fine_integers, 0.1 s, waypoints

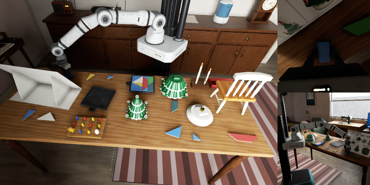R 699 -350 17, 0 0 -100, 3 -100 0, 55. Base. Camera 1102 633 774, -56 -42 -71, -61 79 2
69863,-34993,1703,31389,427,-48,5534,0,0,0

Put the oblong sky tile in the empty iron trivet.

69853,-35057,1743,31428,368,-3,2834,0,0,0
